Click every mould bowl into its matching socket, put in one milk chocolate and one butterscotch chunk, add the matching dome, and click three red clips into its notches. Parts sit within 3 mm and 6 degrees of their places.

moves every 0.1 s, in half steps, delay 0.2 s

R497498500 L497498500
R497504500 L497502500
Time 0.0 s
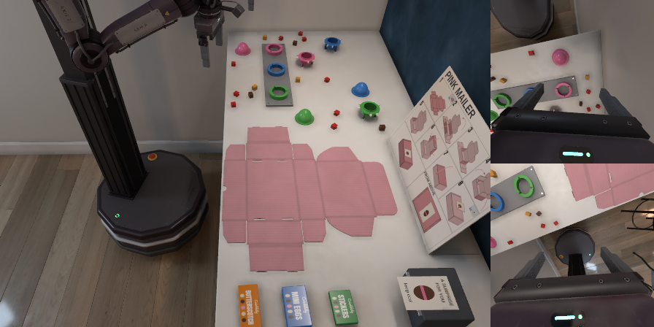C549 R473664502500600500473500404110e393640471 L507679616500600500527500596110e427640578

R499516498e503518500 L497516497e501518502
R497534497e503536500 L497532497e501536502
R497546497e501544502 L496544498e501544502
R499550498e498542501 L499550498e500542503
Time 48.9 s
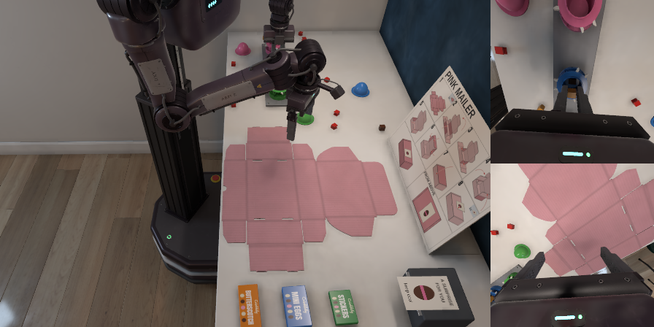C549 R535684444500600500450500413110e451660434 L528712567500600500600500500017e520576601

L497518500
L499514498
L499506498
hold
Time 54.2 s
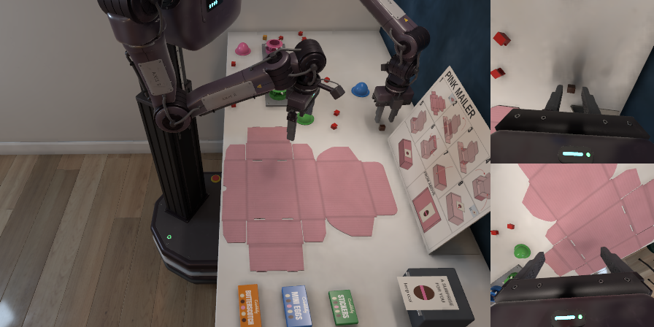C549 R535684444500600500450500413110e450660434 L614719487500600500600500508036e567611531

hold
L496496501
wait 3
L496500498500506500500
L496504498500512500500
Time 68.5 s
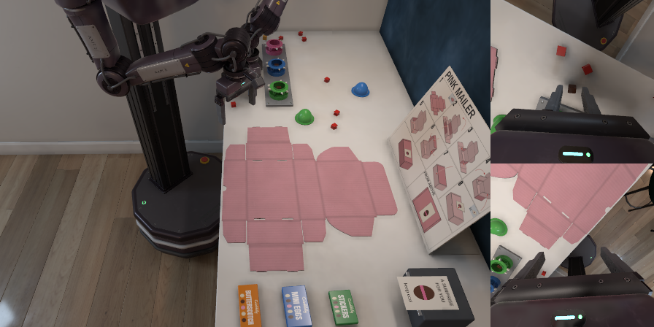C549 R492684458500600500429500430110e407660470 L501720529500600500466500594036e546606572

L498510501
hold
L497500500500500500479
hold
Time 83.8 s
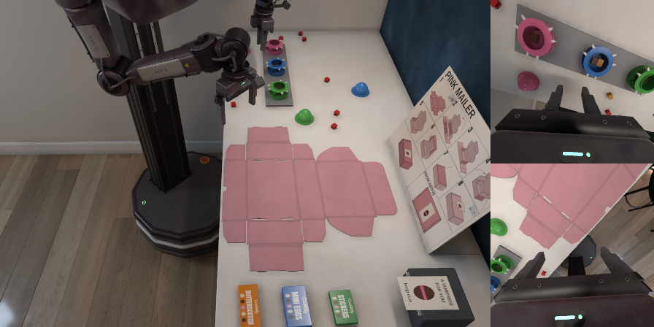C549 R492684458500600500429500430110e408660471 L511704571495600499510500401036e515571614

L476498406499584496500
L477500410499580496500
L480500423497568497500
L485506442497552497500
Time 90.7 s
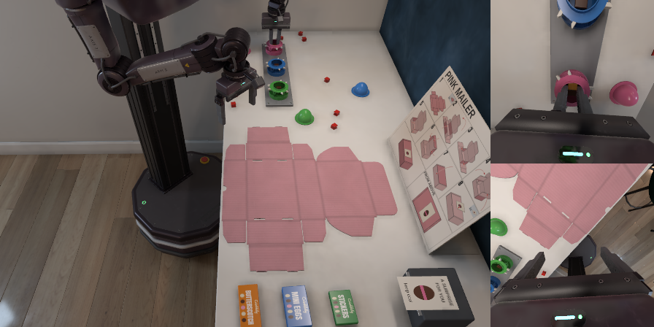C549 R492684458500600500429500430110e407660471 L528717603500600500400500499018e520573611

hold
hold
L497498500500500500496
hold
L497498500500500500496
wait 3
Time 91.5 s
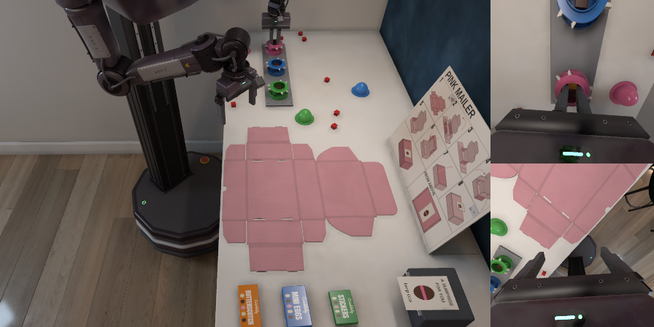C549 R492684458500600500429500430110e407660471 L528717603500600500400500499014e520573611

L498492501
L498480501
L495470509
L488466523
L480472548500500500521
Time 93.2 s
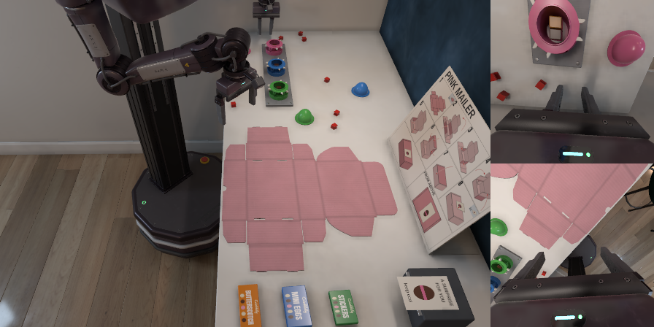C549 R492684458500600500429500430110e407660471 L519719628500600500400500499035e524576609

hold
L497490500
L496476498500496500500e494478499
L486450493500482500500e487452497
L477428488500466500500e473426499
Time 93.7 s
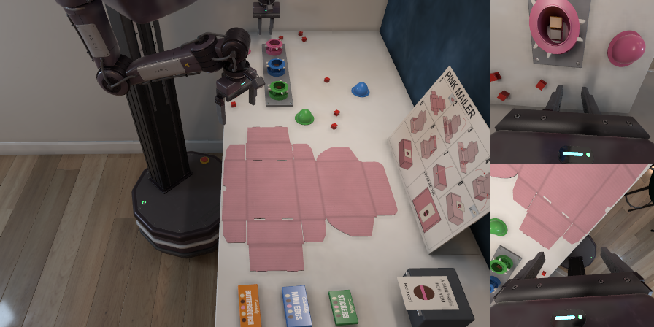C549 R492684458500600500429500430110e407660471 L519718628500600500400500498035e523574609

L468416480500446500500e462416498
L458416472500428500500e454416494
L453426472500420500500e451426494
L452444470499418498500e451442497
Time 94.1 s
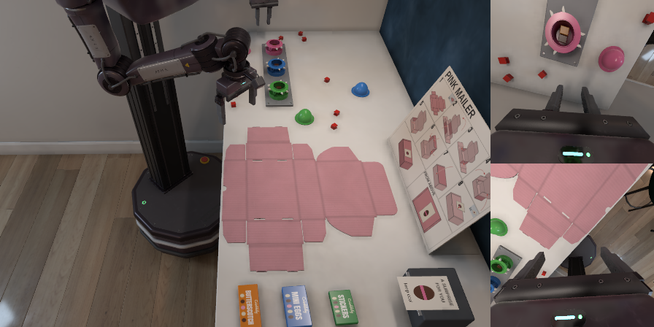C549 R492684458500600500429500430110e407660471 L514702625500600500406500467035e515556609

L453470469499416498500e459468503
L453490469500416500500e468488508
L453498472498416501500e471496512
L453498472500418500500e469498513
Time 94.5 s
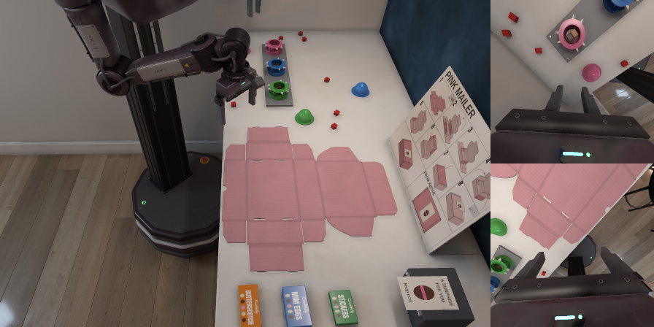C549 R492684458500600500429500430110e408660471 L502692617500600500451500413035e506547609

L452498470500418500500
L452500467500416500500e497504505
L453500469500416500500e503508503
L452498470500416500500e510510502
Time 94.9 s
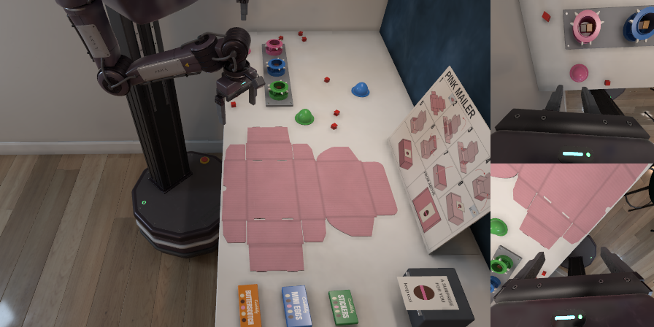C549 R492684458500600500429500430110e408660471 L494692611500600500504500400035e501547611

L453498469500416500500e507512505
L453500472498418501500e519520505
L457500473500424500500e541530499
L462498477500436500500e546534496
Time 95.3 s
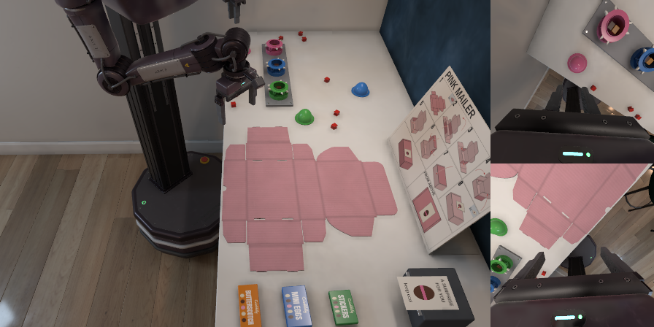C549 R492684458500600500429500430110e408660471 L484692604500600500563500422035e503550612

L473498483500456500500e533528496
L485500492500476500500e526520497
L492500496500490500500
hold
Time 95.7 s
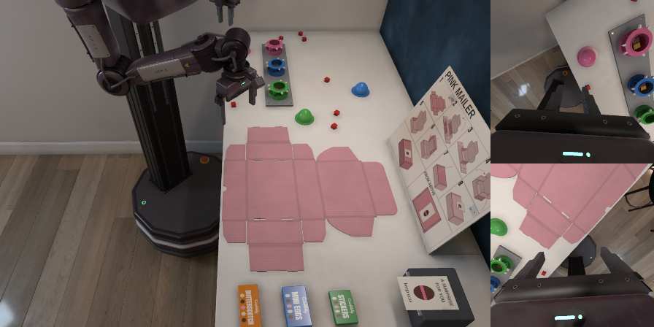C549 R492684458500600500429500430110e408660471 L477692600500600500589500455035e511556611

hold
hold
hold
B499498500
B494493500
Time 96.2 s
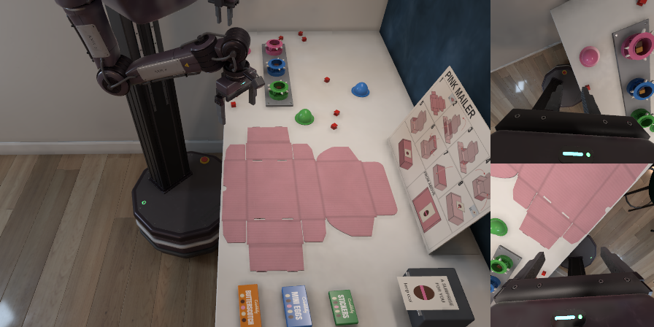C549 R492684458500600500429500430110e407660471 L477692600500600500590500457035e512557611

B488486500
B481478500
B475471500
B470465500
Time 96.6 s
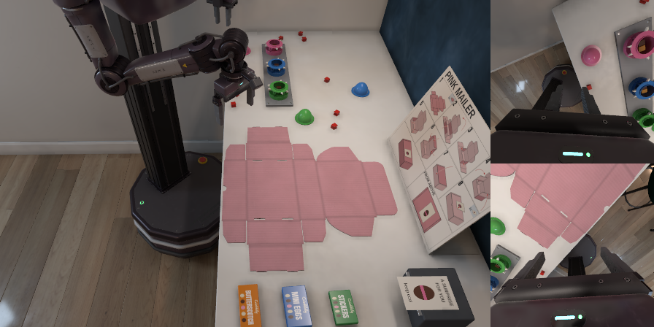C549 R485684457499600500429500430110e400660470 L471692599500600500590500457035e504557611

B466459500
B463455500
B460452500
B458450500
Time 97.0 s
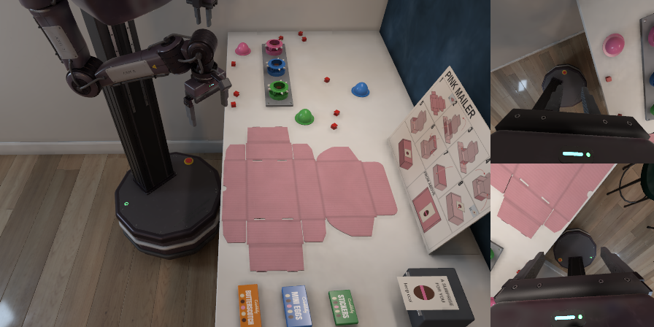C549 R465684456500600500429500430110e377660468 L450692598500600500590500457035e482557609

B457449500
B457449500
B458450500
B459452500
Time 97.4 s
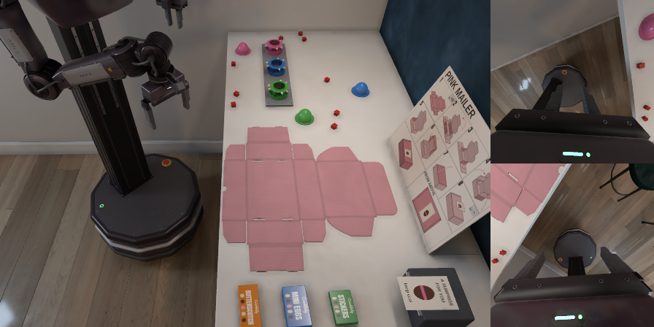C549 R436684453500600500429500430110e348660466 L421692595500600500590500457035e452557606

B462456500
B466460500
B471465500
B475470500
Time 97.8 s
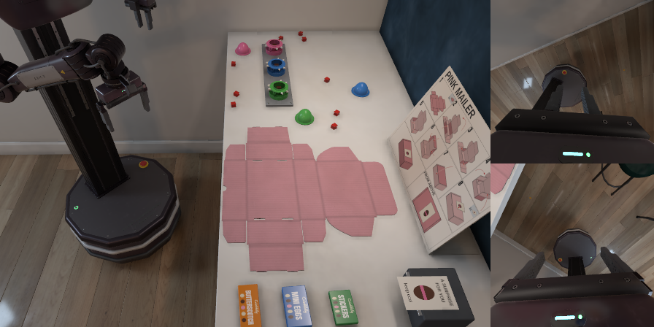C549 R409684451500600500429500430110e322660463 L394692593500600500590500457035e426556604

B481477500
B487484500
L502500499 B493492500
hold
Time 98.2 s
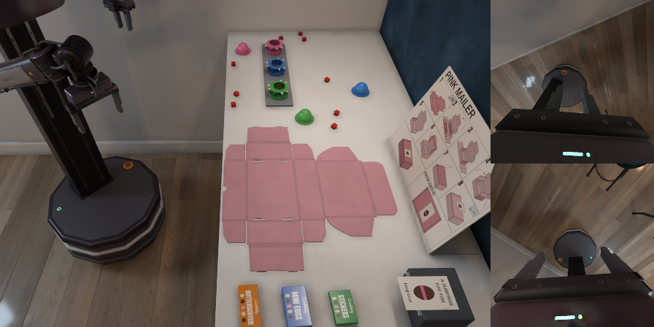C549 R393684450500600500429500430110e308660462 L378692592500600500590500457035e412556603

hold
hold
hold
hold
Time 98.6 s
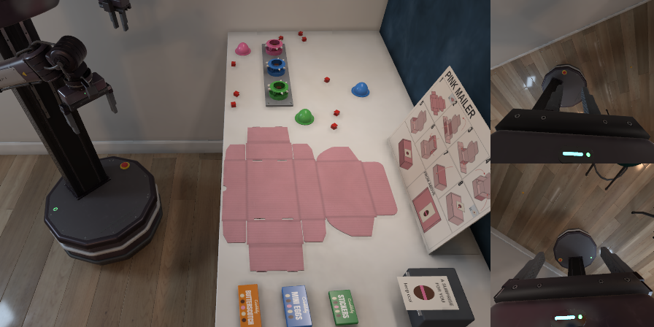C549 R392684450500600500429500430110e308660462 L377692592500600500590500457035e412557603

hold
hold
hold
hold
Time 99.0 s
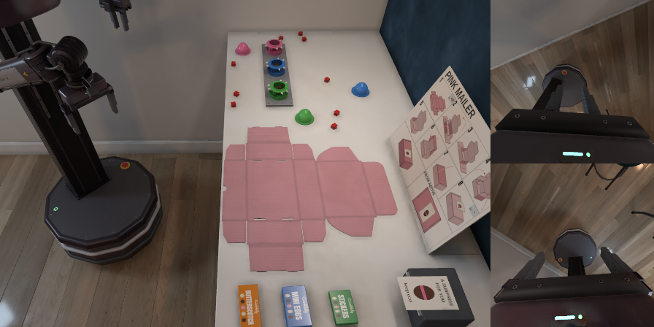C549 R392684449500600500429500430110e307660462 L377692591500600500590500457035e412557603

L503502495502504499504
L510506487503510497500e522514495
L530516470509524495500e542534488
L548526455514538491500e551552486
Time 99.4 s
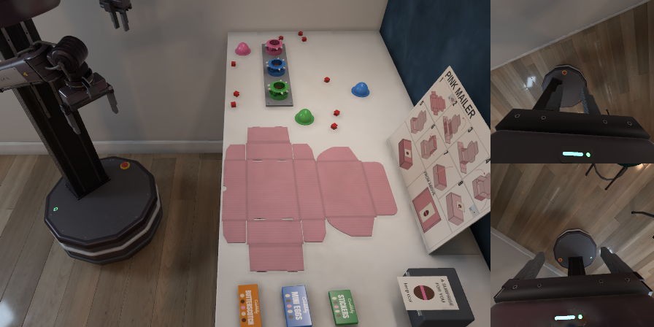C549 R392684450500600500429500430110e308660462 L378693590501600501589500455035e414558602

L563534442515548487500e551564486
R497500500 L570538434517554486500e541568489
L572538430517556483500
L573536428515556480500
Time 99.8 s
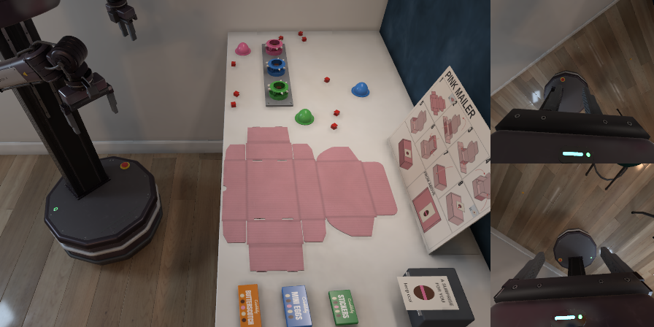C549 R392684449500600500429500430110e307660462 L392700578511599510567500426039e424571600

L575536427510554478500
L575536427508554478500
L576536426506556476500
L575536424504556476500
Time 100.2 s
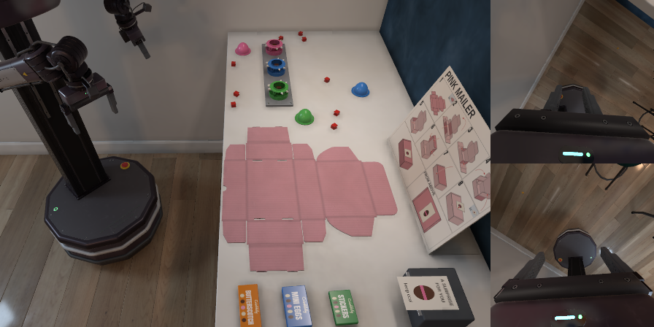C549 R392684449500600500429500430110e307660462 L406707564528595511536500407039e429588597

L574536423502556477500
L574536423501556476500
L572536421495556475500
L570534421494556477500
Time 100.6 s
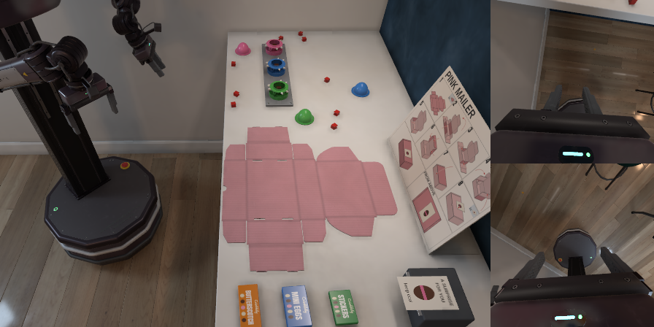C549 R392684449500600500429500430110e307660462 L424716547546589497494500400039e432602591

L570534418492556478500e513532468
L568534420491556479500
L561530426489550481500
L550526438490544485500
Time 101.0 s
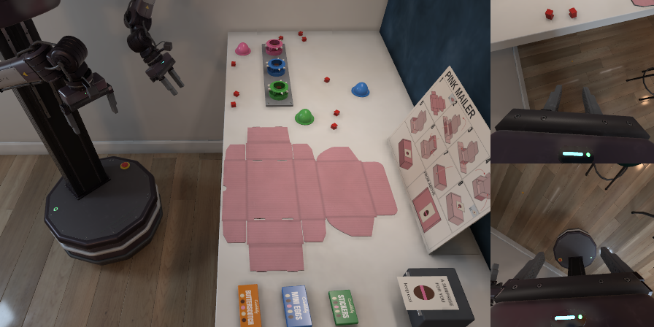C549 R392684449500600500429500430110e307660462 L440724529554579471453500412039e434610585

L531516459492530491500
L515506480496514495500
L502502493499506498500
hold
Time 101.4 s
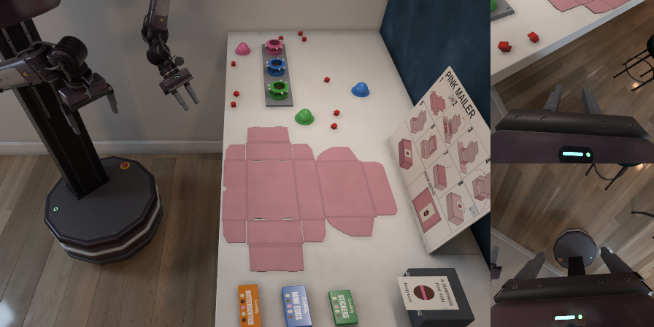C549 R392684449500600500429500430110e307660462 L449729517551571451431500428039e435614581

L497498500
hold
hold
R497502500 L497502500
R497508500e504510499 L496508501e502510499
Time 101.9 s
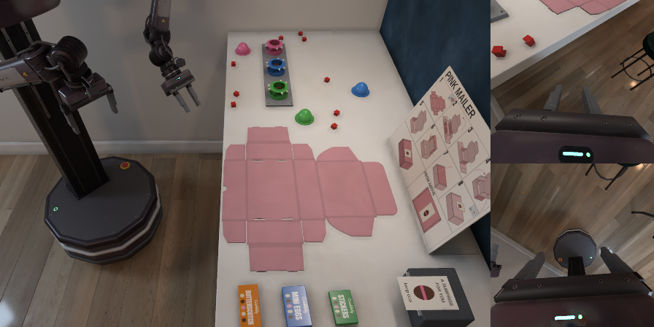C549 R392684449500600500429500430110e307660462 L450729516550571450430500429039e435614581

R497518500e504520499 L496516501e502518499
R497524500e504528499 L498522501e500526500
R497528500e504532499 L500528500e500532500
R497536500e503538500 L499536498e500538500
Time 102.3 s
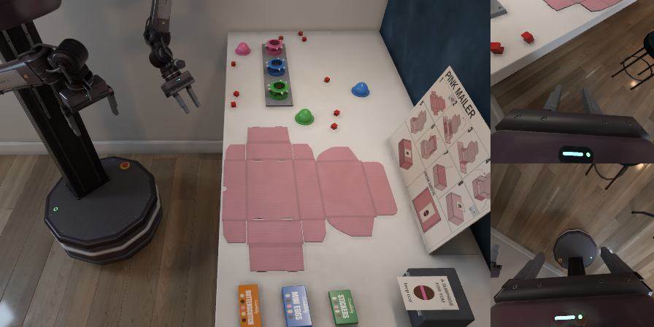C549 R392688449500600500429500430110e307664462 L450733516550571451430500429039e435618581

R497542500e503540500 L497542500e500544497
R497548500e500540500 L497548500e499548496
R497550500e500540500 L497548500e499548496
R497542500e502540499 L498542501e500542497
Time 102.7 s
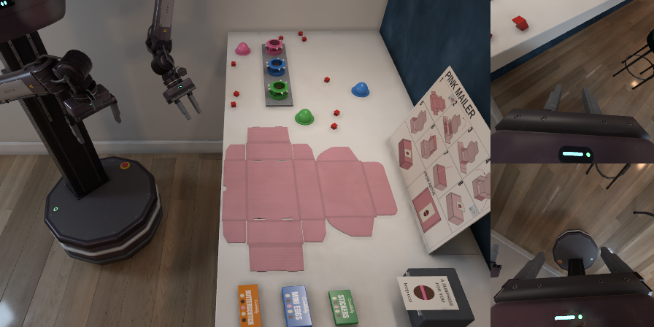C549 R392696449500600500429500429110e307672462 L450742516550571451430500429039e435627581

R497536500e503540500 L498536501e500538500
R498536501e503540500 L499534498e500538500
R497540503e503540500 L497538500e500540500
R497540500e502540499 L498540501e500542500
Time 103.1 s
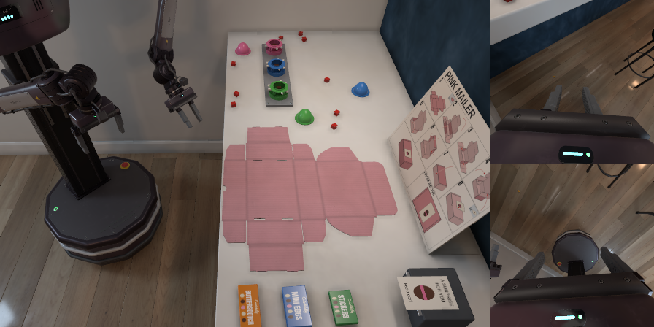C549 R392707449500600500429500430110e307681462 L450752516550571450430500429039e435636580

R497538500e503540500 L498538501e500540500
R497540500e503540500 L497538500e500540500
R497538500e503540500 L497538500e500540500
R497540500e502540499 L497540500e502542499
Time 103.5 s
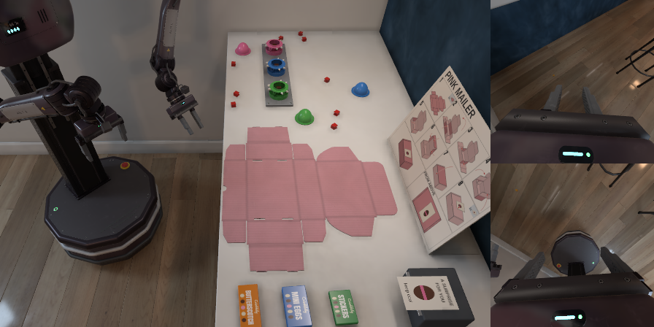C549 R392716449500600500429500429110e307690462 L450761516550571450430500429039e435645580

R497538500e503540497 L498538501e502540499
R497538500e504540499 L498536501e500540500
R498536501e503540500 L497536500e500538500
R498542501e503540500 L497540500e499542498
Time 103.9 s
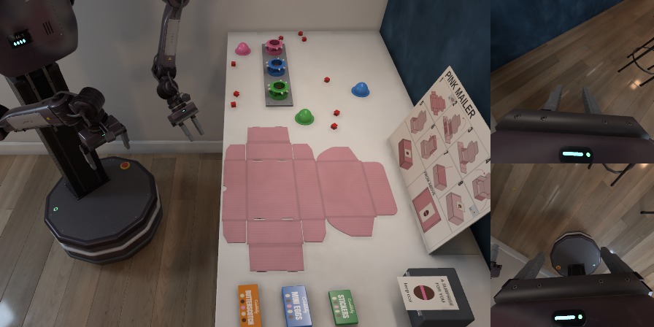C549 R392724449500600500429500430110e307699462 L450769516550571451430500429039e435654580

R497540500e503540500 L499540498e500542500
R497538500e503540500 L499538498e500540500
R497536500e503540500 L498536501e500538500
R497540500e502540499 L498538501e500540500
